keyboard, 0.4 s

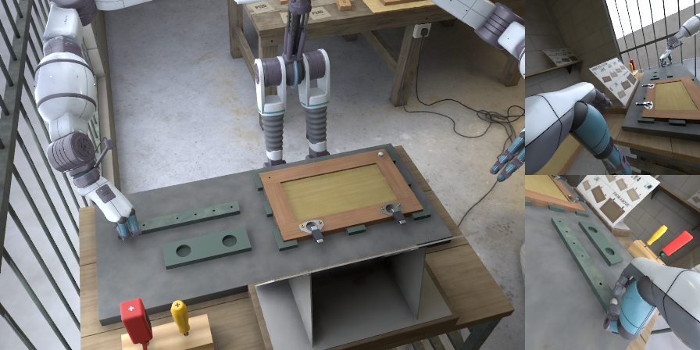R -367 1030 785, -1 100 1, 71 1 -70, 9, tips 24 37 133, 26 79 135, 9 54 92. L 627 887 892, -42 91 -7, 59 33 74, 119, tips 21 14 152, 30 -130 154, 6 -130 154. Base. Camera 1078, 0 72 69, 100 0 0

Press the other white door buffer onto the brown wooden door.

R> x9 thumb 0 2 0 index 1 -7 0
